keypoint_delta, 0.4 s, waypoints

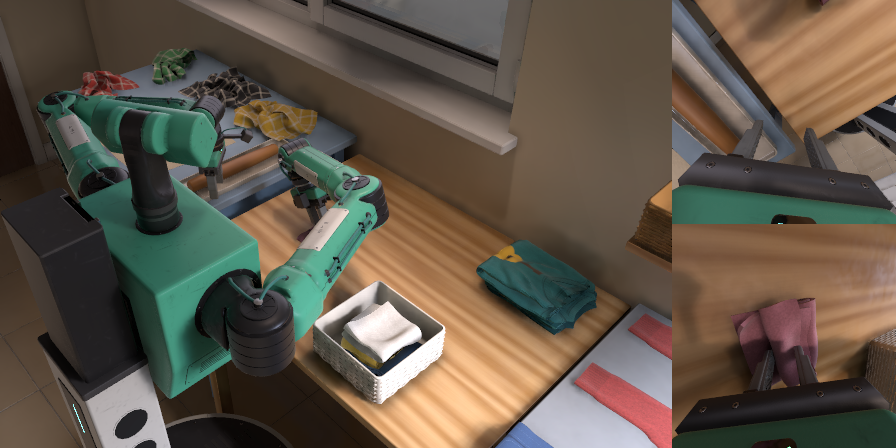R -34 1080 1343, 33 88 -34, 63 -47 -62, 30. L -309 971 1379, 0 100 -1, -4 -1 -100, 60. Base. Camera 1114, 0 62 78, 100 0 0

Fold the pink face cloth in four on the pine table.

R472485527480506522483517518 L500500500
